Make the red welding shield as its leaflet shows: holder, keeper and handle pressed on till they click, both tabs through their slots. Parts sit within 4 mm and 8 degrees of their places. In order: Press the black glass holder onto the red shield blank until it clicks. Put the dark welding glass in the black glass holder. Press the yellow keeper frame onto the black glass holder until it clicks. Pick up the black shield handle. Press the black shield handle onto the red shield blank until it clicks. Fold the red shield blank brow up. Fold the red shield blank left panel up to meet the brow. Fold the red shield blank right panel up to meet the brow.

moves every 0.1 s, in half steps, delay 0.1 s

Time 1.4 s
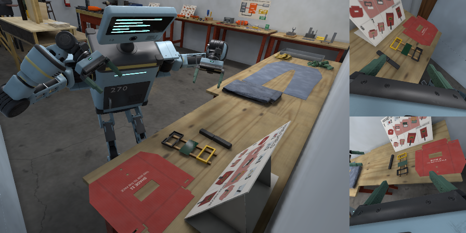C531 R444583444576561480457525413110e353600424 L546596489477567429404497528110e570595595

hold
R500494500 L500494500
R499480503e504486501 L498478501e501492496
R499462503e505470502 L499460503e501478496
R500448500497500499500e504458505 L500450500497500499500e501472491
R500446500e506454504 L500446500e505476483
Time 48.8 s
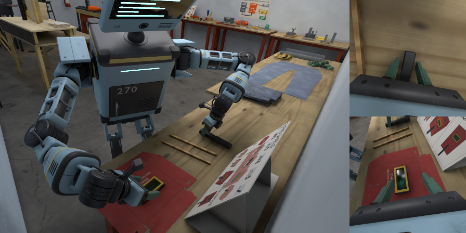C531 R490638366549564559577499436075e406610385 L552658473478595521567500574028e597577525

L500500500500500500472
hold
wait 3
L500480500
L499462498500498500500
L488454490500486500500
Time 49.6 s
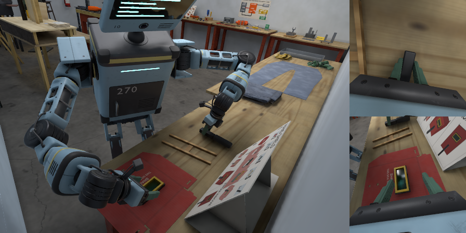C531 R490638366549564559577499436075e406610385 L552654473477595520567500574027e597576527

L476456481500474500500e500482494
L467470474500468500500
L464486470500464500500
L462496471500462500500
L465496472498464501500
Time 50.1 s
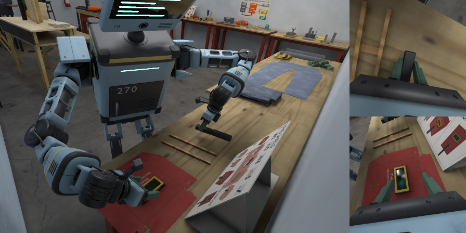C531 R490638366549564559577499436075e406610385 L544647466473595513541499591027e598573522

L465496472498464501500
L464496470498462501500
L463496469500462500500e502492470
L464496470500462500500e498492465
L464496470498462501500e497494467
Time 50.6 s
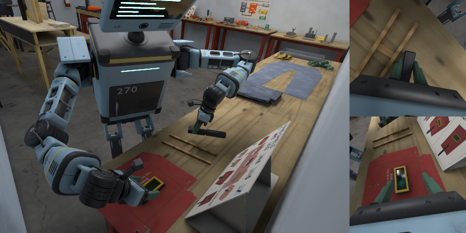C531 R490638366549564559577499436075e406610385 L534647459470595503507499600027e597573514

L466498470498462501500
L466500472500462500500
L466496470500462500500
L466496470498462501500
L466498470498462501500
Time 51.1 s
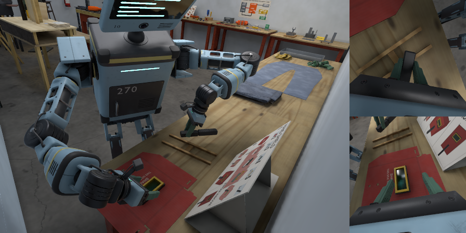C531 R490638366549564559577499436075e406610385 L524646450470595491472500596027e596572504

L466498470500462500500e488496449
L466498472500462500500
L466498472500462500500
L466500472500462500500
L468500469499462498500
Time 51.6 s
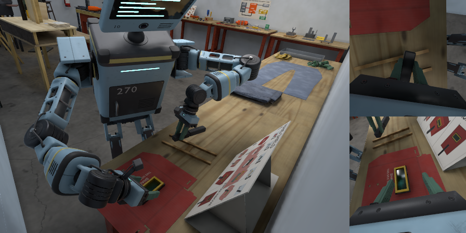C531 R490638366549564559577499436075e406610385 L515646442475595482440500580027e592573490

L466500472498462501500
L466498472498462501500e474506446
L468500471500462500500e471504442
L468500471500462500500e466508442
L468502471500462500500e465512445
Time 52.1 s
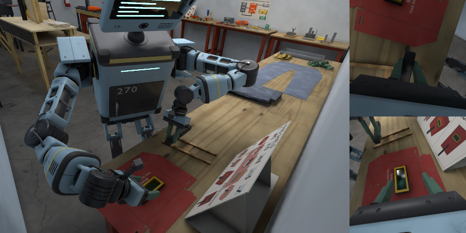C531 R490638366549564559577499436075e406610385 L505646435483595474416500554027e585575475

L468500471499464498500
L466500472497464499500
L467502474498462501500
L469502473500462500500
L469502473500462500500e453508453
